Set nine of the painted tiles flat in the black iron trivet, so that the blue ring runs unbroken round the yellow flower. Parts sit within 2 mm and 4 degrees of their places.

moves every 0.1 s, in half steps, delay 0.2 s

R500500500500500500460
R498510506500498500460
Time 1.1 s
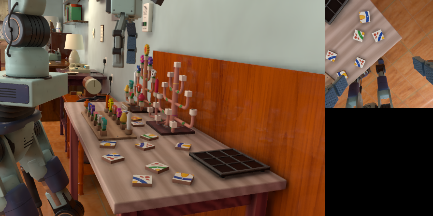C512 R476516459500600500489500401138e410409504

R496528515500496500460
R492554529500486500460
R488578542500472500460
R483594551500462500466
R482602555500458500500
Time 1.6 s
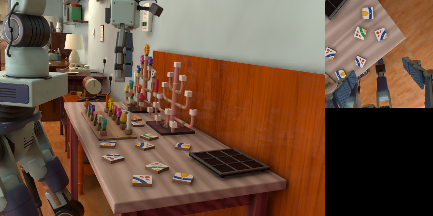C512 R474526464500600500500500400089e411410503

R481606557500456500500
R483604558501456498500
R484604556501456498500
R484604556500456500500
R484600554500458500500
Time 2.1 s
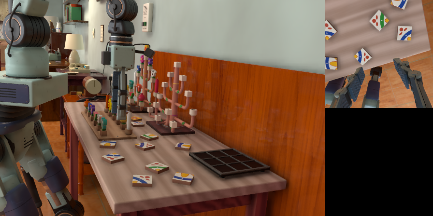C512 R470552478500600500536500407070e419412501

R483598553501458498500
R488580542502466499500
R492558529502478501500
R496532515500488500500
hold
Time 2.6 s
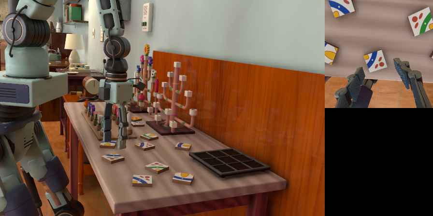C512 R466577491499600500566501425070e439422496

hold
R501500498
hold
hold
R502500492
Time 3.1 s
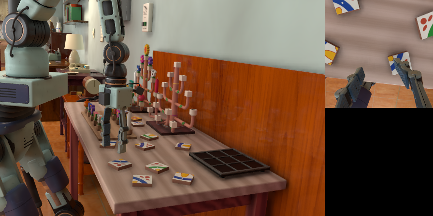C512 R466580492500600500569500428070e443425497

R510500480
R518502466500498500500
R525504455
R525504455500498500500
R521506464
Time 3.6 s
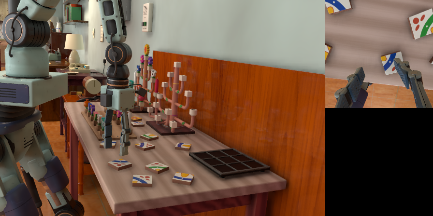C512 R469580485500600500570500428070e443427492

R513516477
R505530491
R501532498
R500522500
R500510500
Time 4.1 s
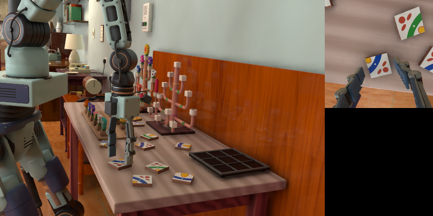C512 R472586480499600500570501429070e447432487

hold
hold
R500500500500498500475
hold
hold
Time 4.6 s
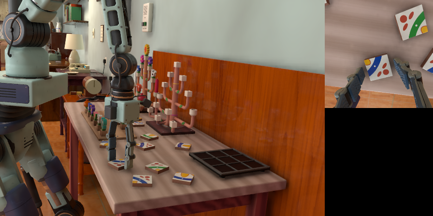C512 R472587480499600500570500429067e448433487

hold
hold
hold
R500500500501502498493
R500500500501502498504
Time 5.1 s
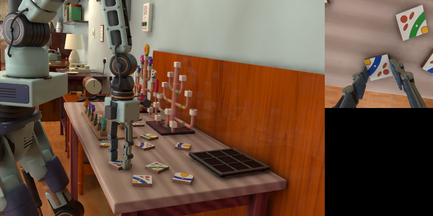C512 R472587480499600500571500429051e448433487

R500500500500500500500
hold
hold
hold
hold
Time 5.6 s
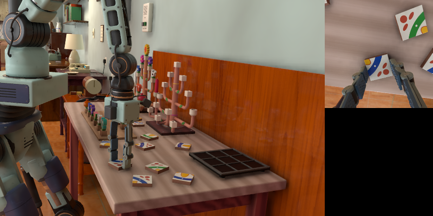C512 R472587480500600500570500429051e448433487

R502482501
R508464500
R534452499500504500500
R564452496500508500500
R595464494500510500500
R616478494500514500500
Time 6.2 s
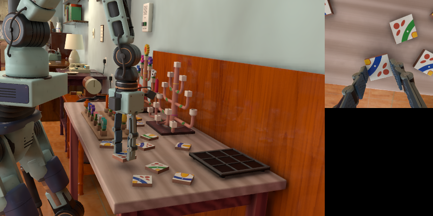C512 R479578480500600500568500427051e444428489

R622492496500516500500
R624496494500516500500
R625498492501516498500
R624500494499518498500
R627502493499518498500
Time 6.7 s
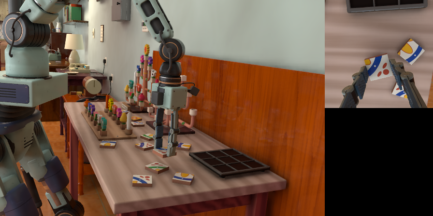C512 R508575478498600500559501419051e453436490

R626504495499516498500
R619506493501516496500
R613508491501516496500
R583516493499510498500
R551520496499506498500
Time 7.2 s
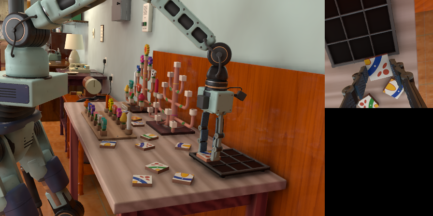C512 R541576476498600501545502411051e468456492

R523512498
hold
R502498501
hold
R500500500
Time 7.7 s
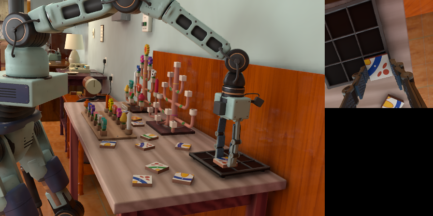C512 R551579476499600500541501409051e474470492

R499506504498500499500
R500514506496498499500
R500518506
R499518502
R499514498
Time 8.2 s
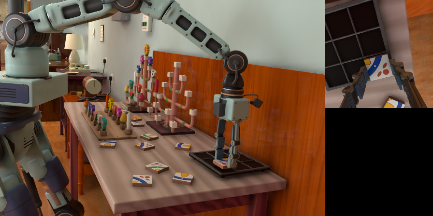C512 R551581477500600499542499409051e475470493

R499510498
hold
R500502500
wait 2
R500502500499500502510
R500500500499500502509
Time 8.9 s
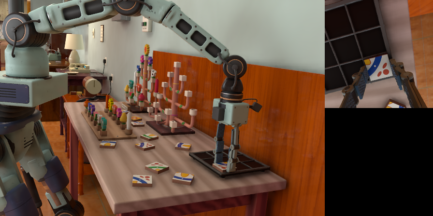C512 R551584477500600499542499409051e475471493

R500500500500500500500
hold
hold
hold
R499482502500500500510
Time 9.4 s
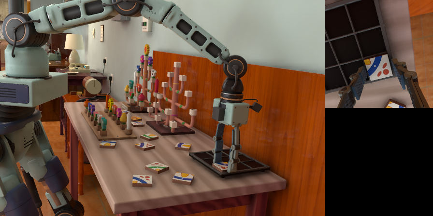C512 R551584477499600499542499409060e475472493

R493466508
R478460533
R460464559
R445474582
R435484596
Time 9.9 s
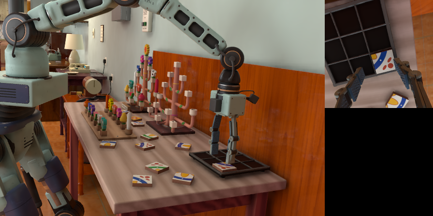C512 R546576483500600499542499409070e472461497

R432494599
R429498600501502502500
R428500604
R431500601
R431500603
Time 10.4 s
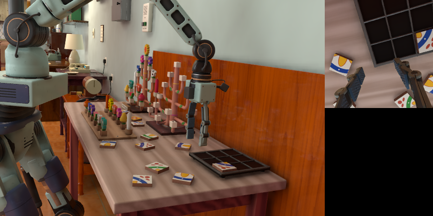C512 R528574510500600499541499409070e464444511

R433500603
R435500604502502501500
R436500606
R439500603
R440500608
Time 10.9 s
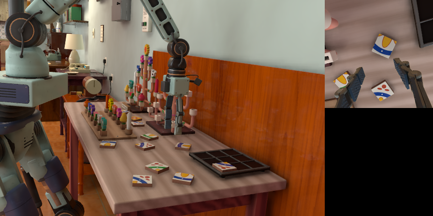C512 R512574535500600499540499408070e458437523

R442500606499502502500
R441500610
R446500607
R447500605502500501500
R446502607502502501500
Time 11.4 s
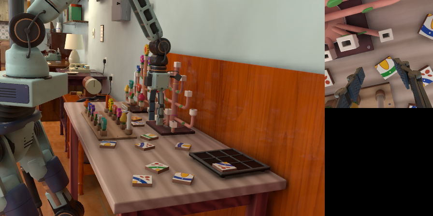C512 R496574565500600499539499408070e450433540

R446504609
R447510603
R452518594
R466524567
R481524538
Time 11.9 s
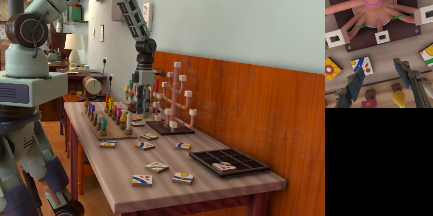C512 R482576593500600499538499408070e442435556

R493516517
hold
R500500500
hold
R500502500
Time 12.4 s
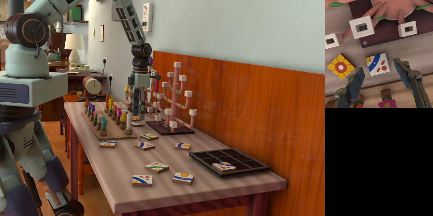C512 R478580601500600499539500408070e441440563

R498510501
R495522503
R495528503
R498528501498500499500
R500520500
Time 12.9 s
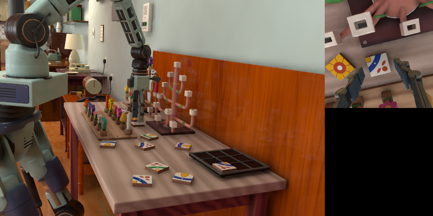C512 R478584601500600500539500408070e442442565

R500514500
hold
hold
R500500500500500500475
hold
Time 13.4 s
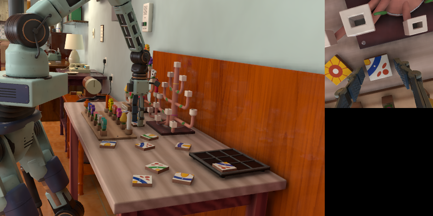C512 R478587601500600499539499408070e443444567

hold
hold
hold
hold
hold
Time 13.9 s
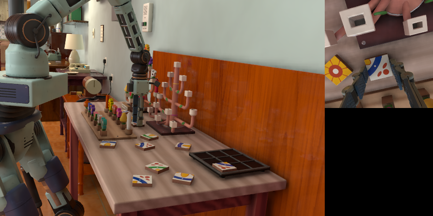C512 R478587601500600499539499408051e443444567

R500500500500500500493
hold
R500500500500500500504
hold
hold
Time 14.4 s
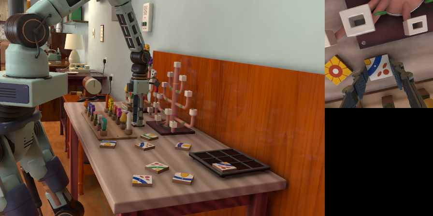C512 R478587601500600499539499408051e443444567

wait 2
R500482500
R501462496
R507438483500506500500
R514428465500514500500
R526434439500524500500
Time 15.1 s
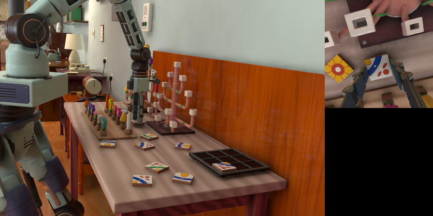C512 R478583601500600499539499408051e441441565

R533454414500534500500
R539476401500540500500e500474456
R541492393499544502500e509484461
R542502391498544501500
R546506392498544499500
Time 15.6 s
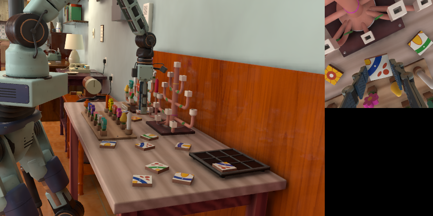C512 R485569583501600500515500401051e438430553

R549506394498542499500
R552508399500542500500
R556508400500542500500
R560508401498544499500
R565508406498542499500
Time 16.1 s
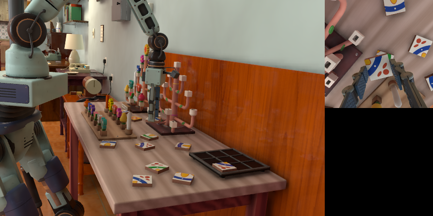C512 R499570552500600500470499405051e447431540

R570508408499542498500
R574508409501544498500
R577506412500544500500
R578508416500542500500
R578510416499542498500
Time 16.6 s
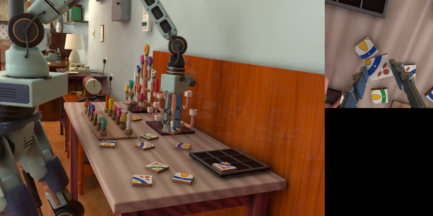C512 R515572528500600499437499422051e456437533

R573516421499540498500
R567520428499536498500
R548524449501526498500
R528522468501516498500
R512514487
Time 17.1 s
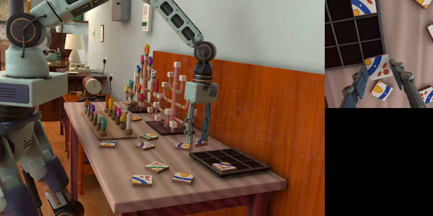C512 R536576505499600499412499453051e470454523

R505504497498502499500
hold
R499498502500500500500
hold
hold
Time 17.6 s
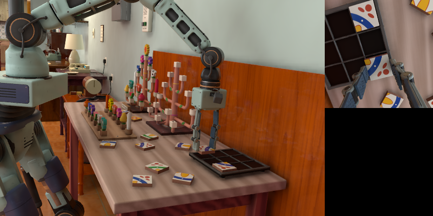C512 R539579502499600499409499457051e471456523

R502506501502500501500
R502512501
R500518500502500501500
R500518500
R500514500
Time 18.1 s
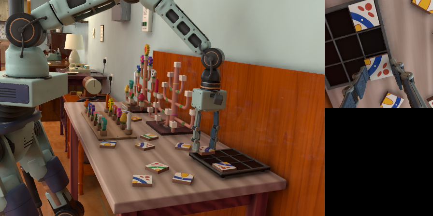C512 R539580503499600500410499457051e472457522

R500510500
hold
hold
R500502500502500501510
R500502500502500501509
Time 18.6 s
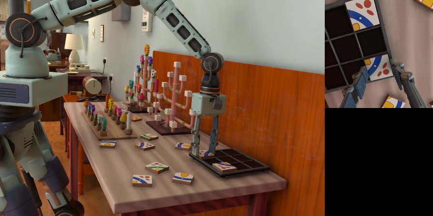C512 R539583503499600500410499457051e473459522

R500500500
hold
hold
hold
R500484500500500500504
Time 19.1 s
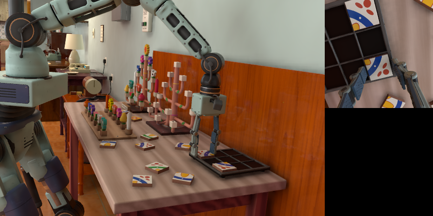C512 R539583503499600501410499457060e473459521

R493468502500498500500
R471462508500494500500
R444468515502486501500
R419476522504472501500
R400484527503460503500
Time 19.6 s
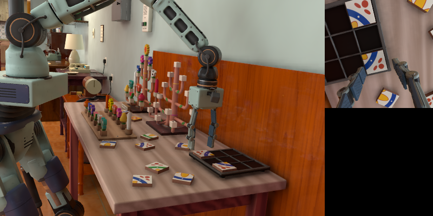C512 R535577504499600501411500454064e470454522

R394492530505456506500
R396496530505456506500
R392500529504454507500
R394500530504454507500
R394500530504454507500
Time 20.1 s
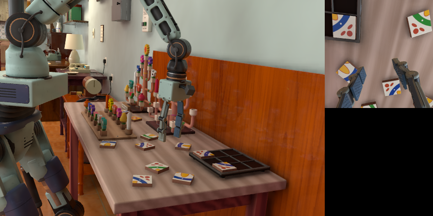C512 R505574512495600504437500422064e456434520

R396500530504456507500
R396502530504456509500
R394504528502454509500
R399510527502456507500
R410516524502462507500
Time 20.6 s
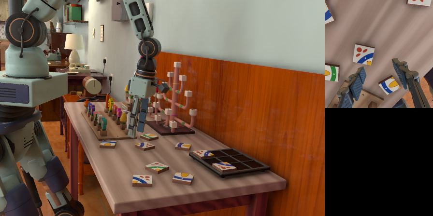C512 R479575520488599504471500404064e448427520

R437520517500472506500
R464522510499482504500
R486516504
R496506501
hold
